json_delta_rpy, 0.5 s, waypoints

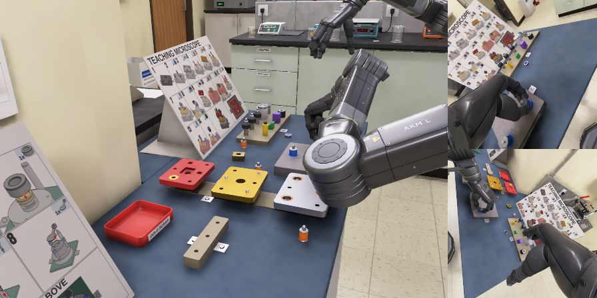R 417 -305 233, 0 0 -100, 71 70 0, 96, tips 15 -12 123, 21 106 124, 4 106 125, -13 107 122, -28 104 102. L 395 -53 57, 0 0 -100, -86 50 0, 12, tips 14 -33 125, 24 -60 125, 6 -60 126, -10 -42 59, -21 -40 53. Base. Camera 265 906 439, 36 -85 -40, -92 -38 -2

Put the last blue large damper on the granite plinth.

{"right": {"position": {"x": -0.1, "y": -0.1, "z": 0.0}, "rotation": {"roll": 0.0, "pitch": -0.1, "yaw": 0.0}, "thumb": {"thumb_x": -0.1, "thumb_y": 0.1, "thumb_z": 0.0}, "ring": {"ring_x": 0.0, "ring_y": -0.1, "ring_z": 0.0}, "little": {"little_x": 0.0, "little_y": -0.1, "little_z": 0.0}}, "left": {"position": {"x": 0.0, "y": 0.8, "z": -2.9}, "rotation": {"roll": -0.1, "pitch": 0.0, "yaw": -0.6}, "grip": 0.00, "thumb": {"thumb_x": -0.4, "thumb_y": -6.9, "thumb_z": -2.1}, "index": {"index_x": 0.0, "index_y": 1.9, "index_z": -0.9}, "middle": {"middle_x": -0.2, "middle_y": 4.0, "middle_z": -1.7}, "ring": {"ring_x": -0.5, "ring_y": -0.4, "ring_z": -0.8}, "little": {"little_x": 0.6, "little_y": 0.0, "little_z": -0.4}}, "base": {"forward": 0.2, "left": -0.7, "turn_left": 0.0}}
